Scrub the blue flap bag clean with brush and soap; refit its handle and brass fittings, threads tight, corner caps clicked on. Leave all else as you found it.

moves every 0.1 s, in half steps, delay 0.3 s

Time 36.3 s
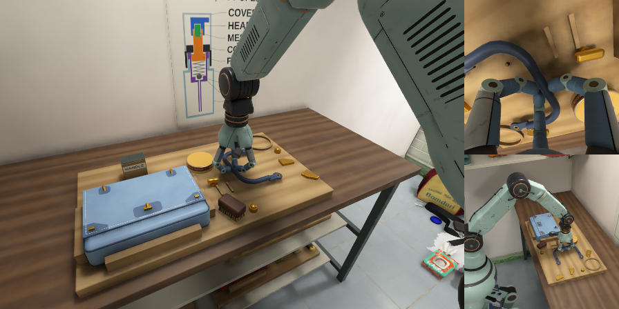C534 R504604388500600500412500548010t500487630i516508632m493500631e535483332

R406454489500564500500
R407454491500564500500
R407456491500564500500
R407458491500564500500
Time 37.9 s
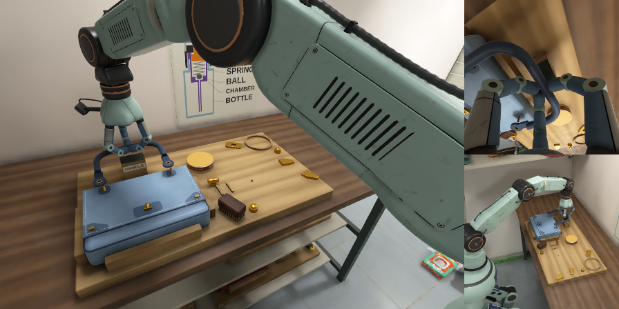C534 R438587380500600500547500588009t500487630i516508632m493500631e504506327

R504506502497502500500
R505512503494504499500
R505518503494504499500
R506520501
R506520501499502498500
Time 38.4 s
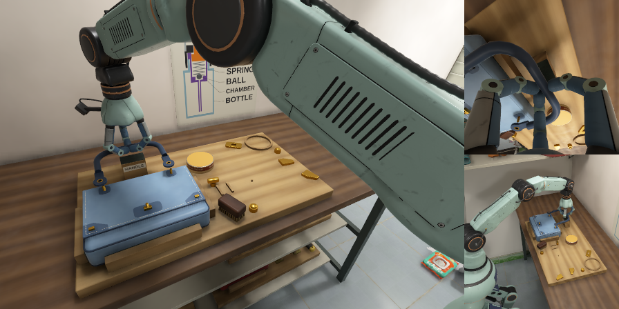C534 R438588380500600500548500588009t500487630i516508632m493500631e504506327

R503518500
R500514500
R500508500i488493492
R500504500m511502494
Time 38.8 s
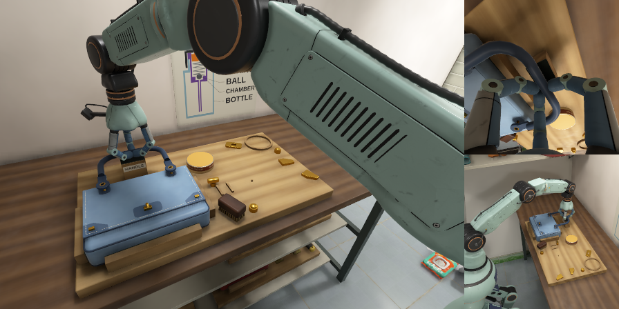C534 R440592381501600497550502587009t500487630i516508632m493500631e504509329

hold
hold
Rt500503498i491495494m508501496
Rt500501500i497498499m503500499
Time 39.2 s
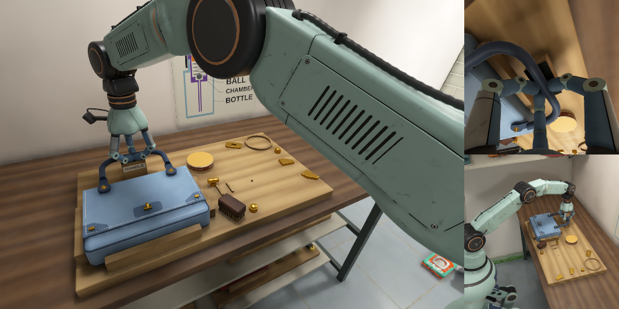C534 R440594381501600497550502587009t500487630i516508632m493500631e503510329

Rt500499500i501500500m499501500
Rt500497500i502501500m497502500
Rt500494500i504502500m496503500
Rt500484501i511508499m482513500
Rt500487502i512509500m480516501
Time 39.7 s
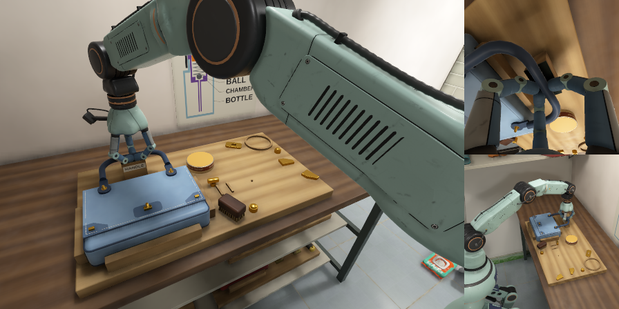C534 R440594381501600497550502587011t500487630i517508633m492500631e503510329

Ri511508500m486512501
Rt500498501i505503501m496505501
Ri498499501m501500501
Ri494496500
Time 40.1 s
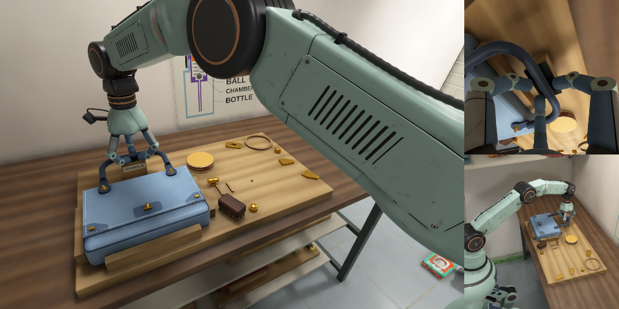C534 R440594381501600497550502587036t500474631i525514632m479509631e503510329

hold
Rm501500500
hold
Ri498499500
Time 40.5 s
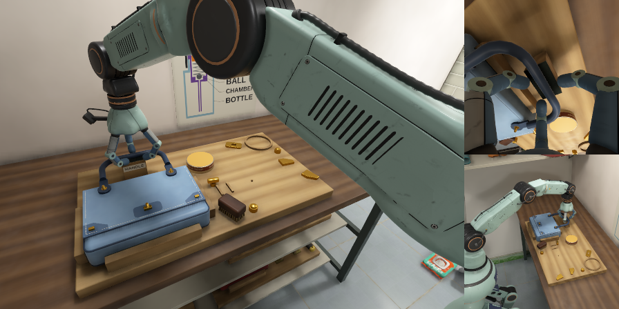C534 R440594381501600497550502587043t500472632i528516633m475514633e503510329

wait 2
R500492500t500495502i503502501m496502501
R505482503500496500500
R521472513500486500500t500496501
R541468528498474501500
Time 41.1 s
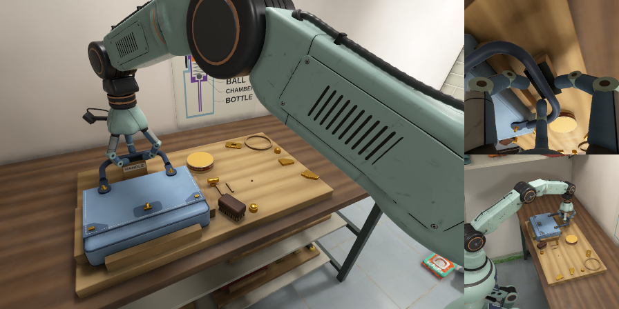C534 R440594381501600497550502587041t500472632i526515633m476514633e503510329

R563470542500462503500
R580474553501452502500
R587486555501446502500
R590498558501444502500
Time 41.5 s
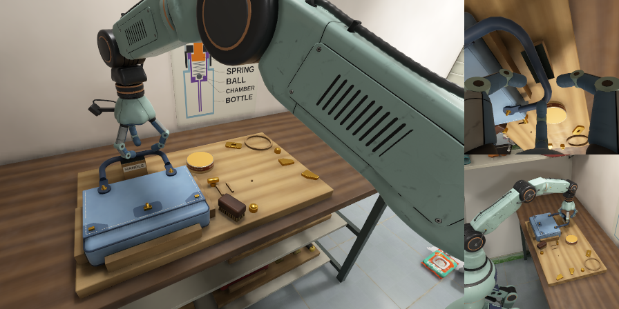C534 R446588385501600497537503593049t500467634i528516634m472516633e506506330

R587510558501446502500
R587518558500446500500
R587522558500446500500
R590524558501444502500
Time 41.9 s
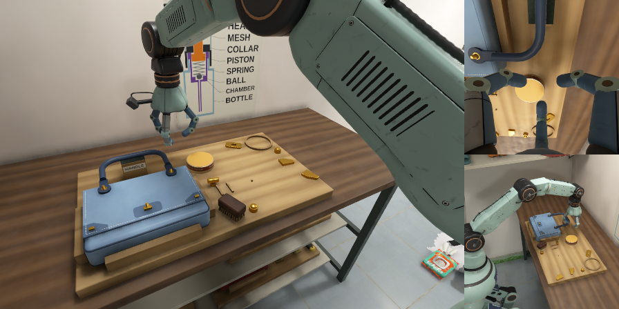C534 R465586397500600498497502600049t500467634i528516634m472516634e517499334

R590524558501444502500
R590524558503444500500
R585524557503446500500
R579520552503450500500
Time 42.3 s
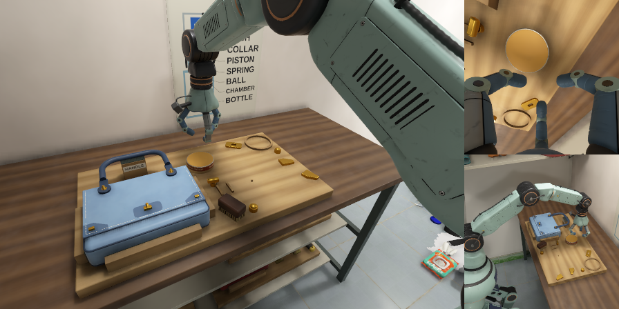C534 R484590410500600499458501591049t500467634i528516634m472516634e525499340

R557514538502464499500
R539510525500476500500
R517506512500488500500
hold
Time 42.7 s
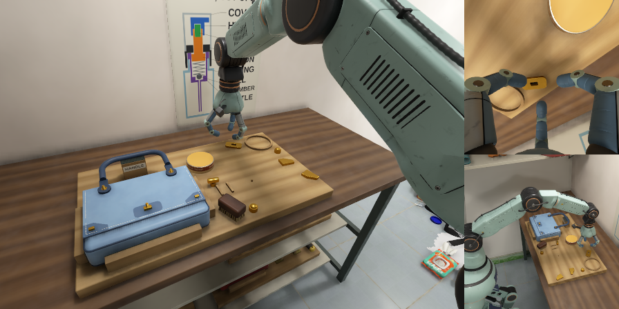C534 R502595422500600500427500568049t500467634i528516634m472516634e533502346

hold
hold
R500510500
R501524502
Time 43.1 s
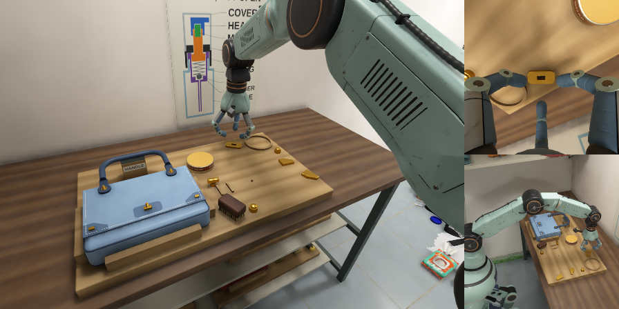C534 R505596424500600500422500562049t500467634i528516634m472516634e536504348

R503540500500498500500
R502548499
R500546500
R500534500
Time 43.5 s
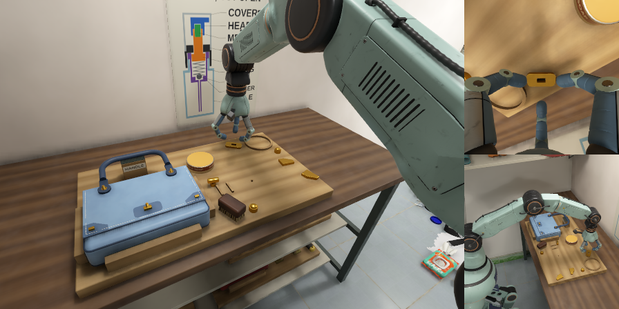C534 R506600424500600500422500562049t500467634i528516634m472516634e535505349

R500520500
R500512500
hold
Rm499501501
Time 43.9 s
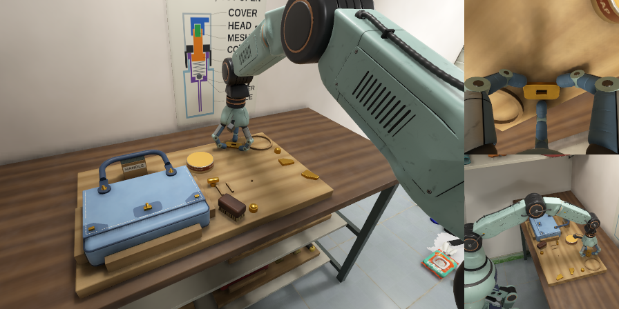C534 R506608424500600500421500562049t500467634i528516634m472516633e535510351

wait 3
R502504499t500505500i495498500m504498500
hold
Rt500504499i496498499
Ri495497499m505497499
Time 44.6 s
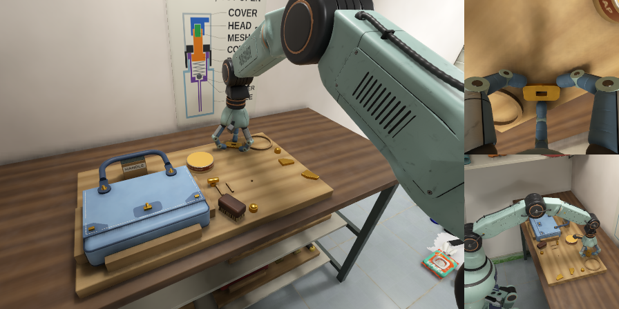C534 R506609424500600500421500562049t500467633i528516633m472516633e535510351

R499504498t500507500i495497500m501500500
Rt500507500
Rt500505500i495498500
Rt500498500i495497500m501500500
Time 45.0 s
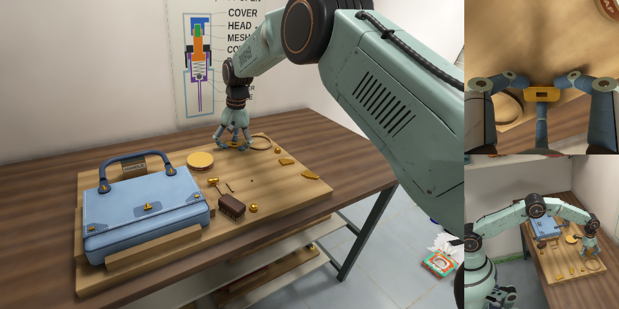C534 R506609424500600500421500562041t500472633i524514633m475515633e535510351

Rt500497499i495497499
Ri495497500m501500500
Ri494498500
hold
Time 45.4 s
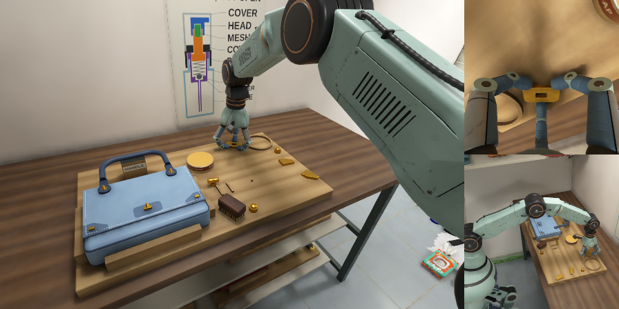C534 R506609424500600500421500562037t500475633i521511633m473515633e535510351

Ri498500499
Rt500503499i496499497m505498498
Rt500505498i493497496m508497497
Ri492497496m508496497
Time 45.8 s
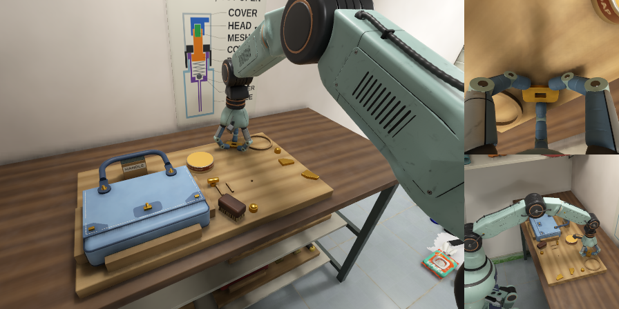C534 R505609424500600500421500562036t500474632i518509634m473515633e535510351

hold
hold
R499494496
R495484488500498500500i494500497
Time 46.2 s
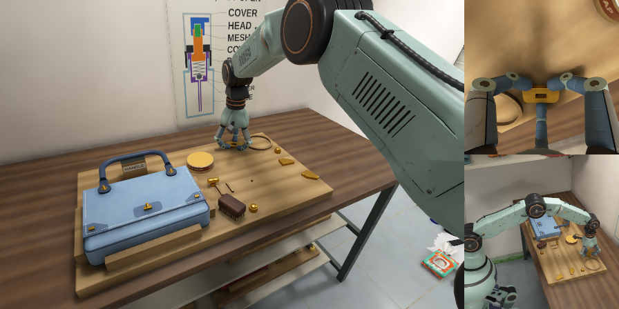C534 R506609424500600500421500562032t500476631i517507632m473515632e535510351

R486472470500494500500m508496497
R475464448500490500500
R463462427500486500500
R459464415500482500500
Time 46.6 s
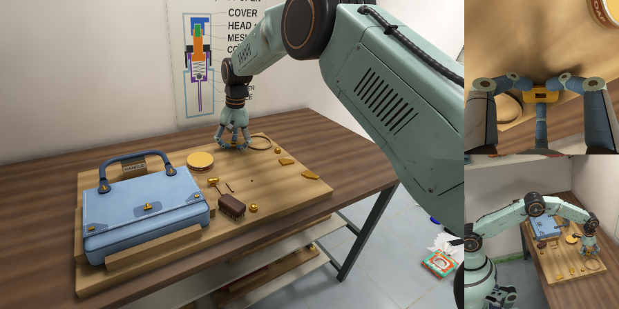C534 R505607422500600500421500561031t500477631i516506632m473515632e534508350

R456466409499480498500
R454466406499482498500
R455470408497482500500
R454472406498480501500
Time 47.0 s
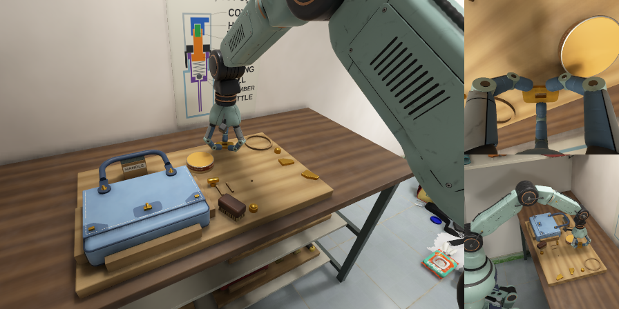C534 R497599406500600501414499551031t500477631i516506631m473515632e532494341

R454474406498480501500
R454476406499482498500
R452476404499482498500
R455476408498482501500
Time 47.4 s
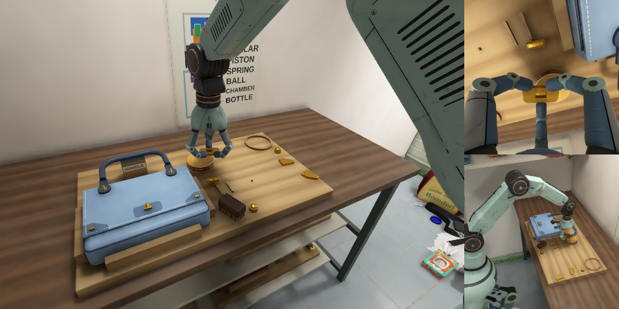C534 R487593385500600501408499538031t500477631i516506631m473515632e530483329

R454474406498480501500
R454476406497480500500
R454482406499482498500
R455490408500482500500
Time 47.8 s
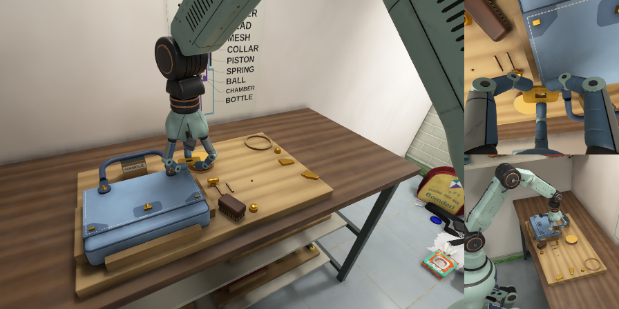C534 R477587365500600501403500525031t500477631i516506631m473515632e528475318

R459506415498482501500
R463520427498486501500
R475524448497490500500
R486520470498494501500
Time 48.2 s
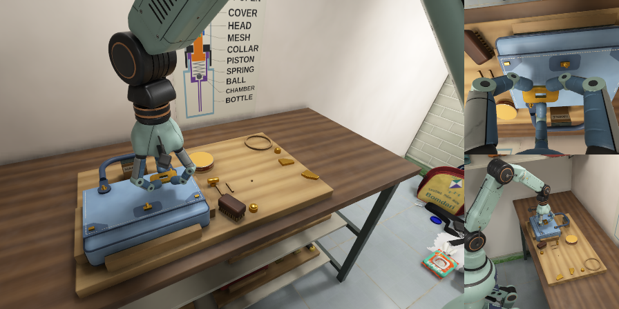C534 R467584345500600501401500511031t500477631i516506631m473515632e526470309

R494510487
hold
hold
hold
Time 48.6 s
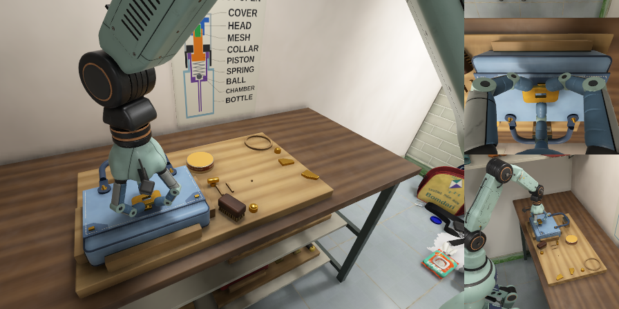C534 R462589335500600500400500504031t500477631i516506631m473515632e522471306

R500502503497498503500
R500506503494496505500
R501510502494498505500
R501514502495498504500
R500516500
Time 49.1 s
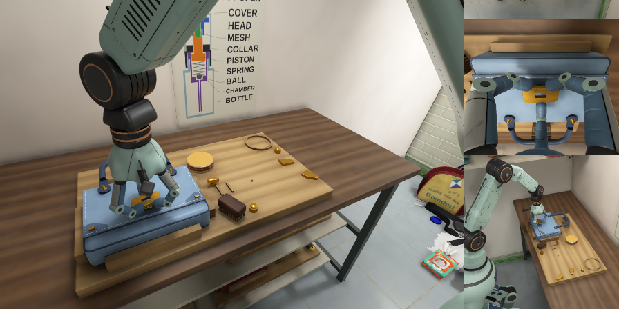C534 R462589335499600499400499504031t500477631i516506631m473515632e522471306

R500516500
R500512500
R500508500
R500506500
